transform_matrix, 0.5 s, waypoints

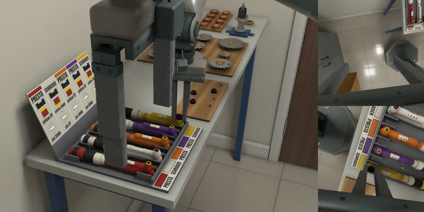R 495 -43 907, 0 0 -100, 98 21 0, 19. L 360 500 1252, 0 0 -100, 0 -100 0, 128. Base. Camera 180 886 1542, 32 -79 -53, -92 -38 1
right matrix: -0.213 0.977 -0.003 0.495 0.977 0.213 -0.001 -0.043 0.000 -0.003 -1.000 0.907; gripper: 0.019
left matrix: 1.000 0.000 -0.002 0.360 0.000 -1.000 -0.002 0.500 -0.002 0.002 -1.000 1.252; gripper: 0.128
base: 0.000 0.000 0.000

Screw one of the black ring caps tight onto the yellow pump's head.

right matrix: -0.225 0.974 0.000 0.495 0.974 0.225 0.002 -0.043 0.001 0.001 -1.000 0.908; gripper: 0.034
left matrix: 1.000 0.000 -0.001 0.360 0.000 -1.000 -0.001 0.500 -0.001 0.001 -1.000 1.252
